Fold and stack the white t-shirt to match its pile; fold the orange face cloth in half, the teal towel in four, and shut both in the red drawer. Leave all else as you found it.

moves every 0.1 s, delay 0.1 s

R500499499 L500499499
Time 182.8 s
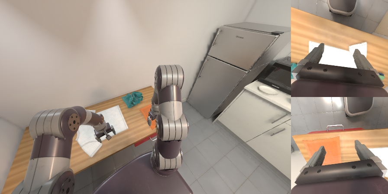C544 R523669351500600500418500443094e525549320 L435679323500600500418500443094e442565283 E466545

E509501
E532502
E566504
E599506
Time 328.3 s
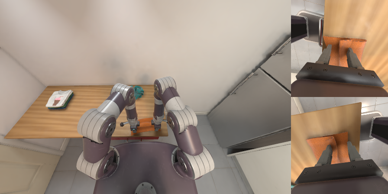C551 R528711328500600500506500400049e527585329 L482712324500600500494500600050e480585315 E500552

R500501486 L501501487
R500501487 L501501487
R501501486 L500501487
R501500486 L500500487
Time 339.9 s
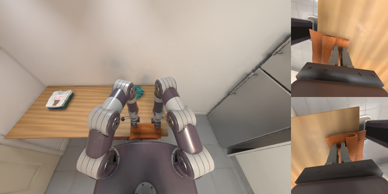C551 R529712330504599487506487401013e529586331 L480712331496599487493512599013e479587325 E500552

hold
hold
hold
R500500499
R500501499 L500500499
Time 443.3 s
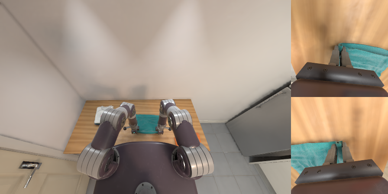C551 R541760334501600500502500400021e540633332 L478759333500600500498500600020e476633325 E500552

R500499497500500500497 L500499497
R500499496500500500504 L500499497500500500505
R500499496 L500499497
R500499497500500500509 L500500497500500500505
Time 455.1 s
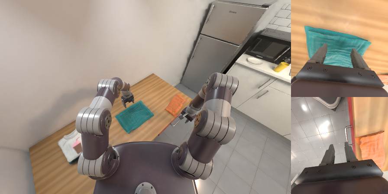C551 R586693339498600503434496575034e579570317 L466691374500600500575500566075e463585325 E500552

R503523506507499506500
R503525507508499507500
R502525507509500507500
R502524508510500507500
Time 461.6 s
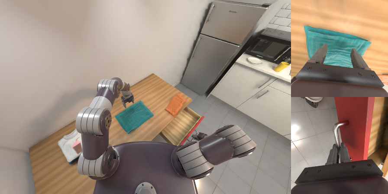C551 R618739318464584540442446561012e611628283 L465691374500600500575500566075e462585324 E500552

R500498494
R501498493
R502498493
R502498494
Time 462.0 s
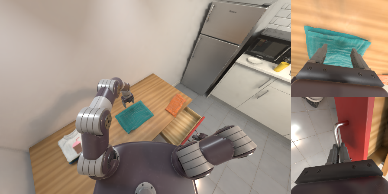C551 R620739316464584540442446561012e612628282 L465691374500600500575500566075e462585324 E500552

R501498494
R502498494
R502498493
R502498493
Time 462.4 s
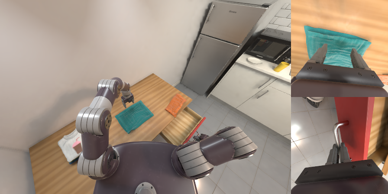C551 R621739315463584540442446561012e613629280 L465691374500600500575500566075e462585325 E500552

R502498494
R502498494
R502498494
R502498493
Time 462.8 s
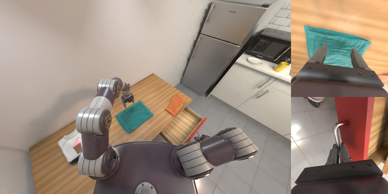C551 R623739313463584540442446561012e614629279 L465691374500600500575500566075e462585325 E500552

R502498493
R502498494
R502498494
R502498494
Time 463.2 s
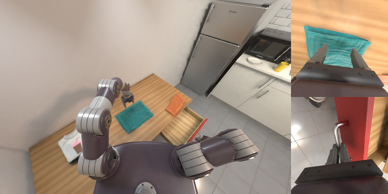C551 R625739311463584540442446561012e614629278 L465691374500600500575500566075e462585325 E500552

R502498494
R503498493
R503498493
R502498494
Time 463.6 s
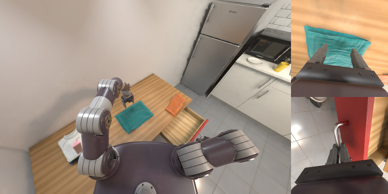C551 R626739309463584540442446561012e615630277 L465691374500600500575500566075e462585325 E500552

R502498494
R502498494
R502498494
R502498494
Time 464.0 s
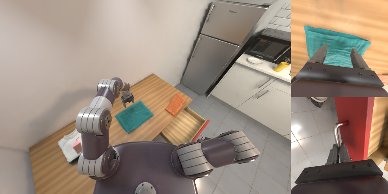C551 R628739308463584540442446561012e616630275 L465691374500600500575500566075e462585325 E500552

R503498494
R503498494
R503498494
R503498494
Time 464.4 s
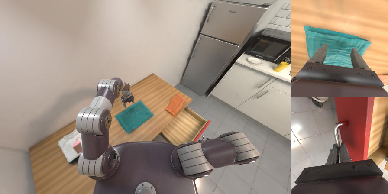C551 R630739306463584540442446561012e617631274 L465691374500600500575500566075e462585325 E500552

R503498493
R503498494
R502498494
R503498494
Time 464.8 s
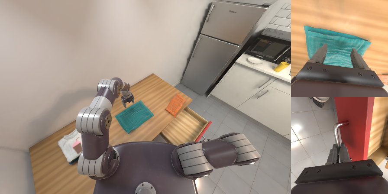C551 R631739304463584540442446561012e617631273 L465691374500600500575500566075e462585325 E500552

R503499494
R503499494e504501497
R503499494e506500497 Le500500500
R503499494e505500497
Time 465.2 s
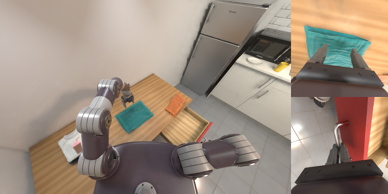C551 R633739302463584540442446561012e619631272 L465690375500600500575500566075e462585325 E500552

R503499494e504501497 Le500499500
R503499494
R502499495
R502499495
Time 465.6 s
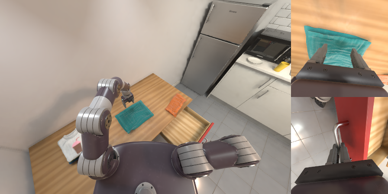C551 R635738300463584540442446561012e620631271 L465690375500600500575500566075e462584325 E500552

R502499495
R501499496
hold
hold
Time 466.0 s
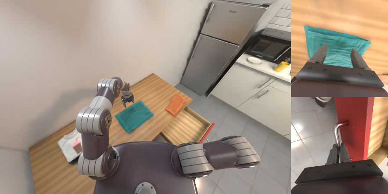C551 R636738299463584540442446561012e620631270 L465690375500600500575500566075e462584325 E500552

R499499499500500500500
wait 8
R499499499500500500518
hold
R500498500500501501500
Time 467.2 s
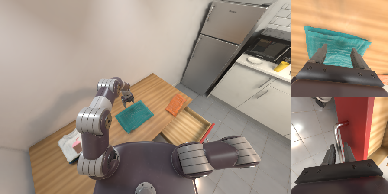C551 R636738299463584540442446560030e620632270 L465690375500600500575500566075e462584325 E500552

hold
R501495498e505494499
R504487493e510485497
R508476490500500499503e510476495 Le500501500
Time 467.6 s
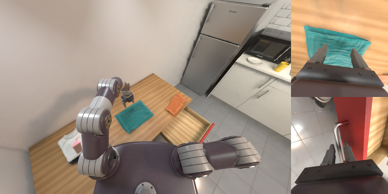C551 R637736298463584540443445561030e622629270 L465690375500600500575500566075e462584325 E500552

R510467489
R507462495498498497503
R501461506495496494500
R496462515493495492504
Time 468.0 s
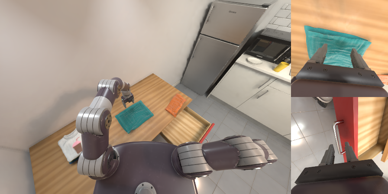C551 R640722297467587537439450561035e623613271 L465691375500600500575500566075e462585325 E500552

R493463518492494491500
R492464519492494491503
R491465521493494491500
R489468523493494491504
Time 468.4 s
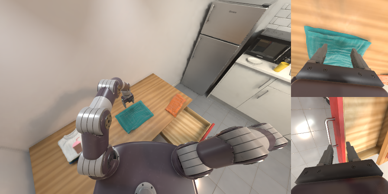C551 R637707305477594524428467561042e616594280 L465691375500600500575500566075e462585325 E500552

R486471525494493492500
R482476527495492493503
R478481529496491495500
R475486530497490496504
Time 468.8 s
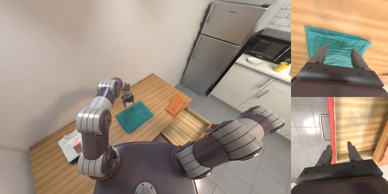C551 R629697318486598513417481553053e606582290 L466691375500600500575500566075e462585325 E500552

R474490531497490496500
R473492530497490496503
R473493530497490495500
R473493530497489495504
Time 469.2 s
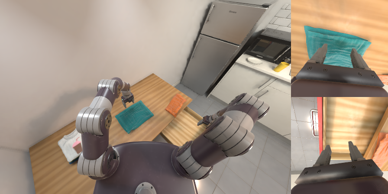C551 R617694331492599507409490541060e597578301 L466691375500600500575500566075e462585325 E500552

R472493530497489496500
R471493529498490496503
R469494526498490496500
R466495524498490497503
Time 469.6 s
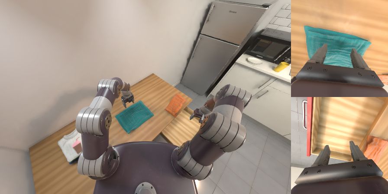C551 R604691343498600501404497527066e586576309 L466691374500600500575500566075e462585325 E500552

R464495522498490498500
R463496519499490498500
R461496516500490499500
R459497513500489501503
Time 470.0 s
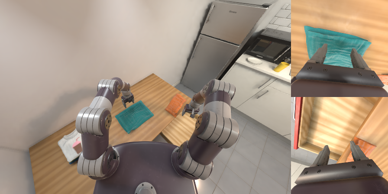C551 R591690350500600500401501514066e575575315 L466691374500600500575500566075e463585324 E500552

R458498511500489501500
R458499509501490501500
R458499508501490501500
R458499508500490501504
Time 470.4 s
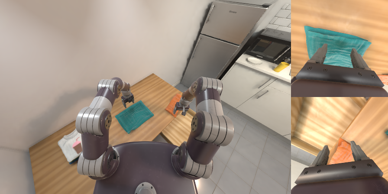C551 R571690355500600500400500497073e565574318 L466691374500600500575500566075e463585325 E500552

R457500507500489501500
R457501505500489501500 L500500499
R457501503500490501500 L500502499
R458502501500490501503 L500504499
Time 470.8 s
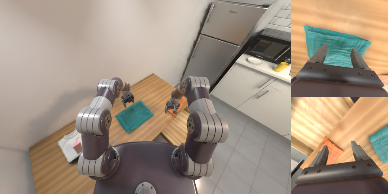C551 R555690357500600499401500483073e554574319 L466691374500600500575500566075e463585325 E500552

R458503498501490501500 L499506499
R458504496501490501500 L499507500500501500500
R458505493500490501500 L500507500
R458507491500490501500 L500507500
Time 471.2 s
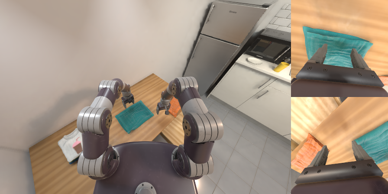C551 R537692356500600500405500469076e543576319 L466694375500600499576501565075e463588326 E500552

R459508489500490501500 L500507499
R460508487500490500500 L500507499501501500500
R460508485500490501500 L500507499
R461509485500490501500 L500507500
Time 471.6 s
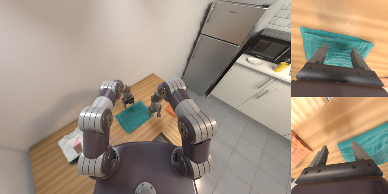C551 R520696351500600500411500455076e532578317 L466698375500600500576500564075e463590326 E500552

R461510485500490501500 L500507500
R461509485500490501500 L500507500500501500500
R461509485500491501500 L500507499
R465508486500492501500 L500506499
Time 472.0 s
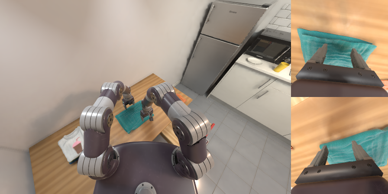C551 R503700344500600500418500443076e521582314 L466701375500600500577500564075e463593327 E500552

R472507489500493501500 L500505499
R482504493500495501500 L500502500
hold
R499500498
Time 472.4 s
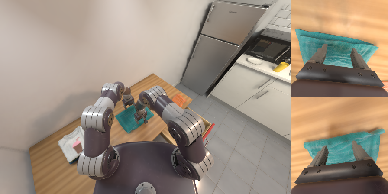C551 R495702341500600500422500437076e515585312 L466703375500600500577500564075e463594328 E500552

R501499499
R501499499
hold
hold
R502499500 L501499499
